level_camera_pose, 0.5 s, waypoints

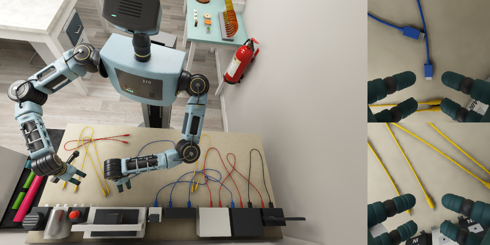R -410 883 143, 0 100 0, 90 0 -43, 26, tips 19 -21 109, 19 21 109, -19 21 109, -19 -21 109. L -186 907 138, 0 100 0, 38 0 -93, 26, tips 19 21 109, 19 -21 109, -19 -21 109, -19 22 109. Base. Camera 984, 11 88 46, 99 -13 0
R398721286500600500590500457026t500500500i500500500m500500500r500500500 L454727284500600500538500407026t500500500i500500500m500500500r500500500 B500500500

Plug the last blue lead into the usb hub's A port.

R398721286500600500590500457027i500501500 L456749286500600500541500409026t500500501
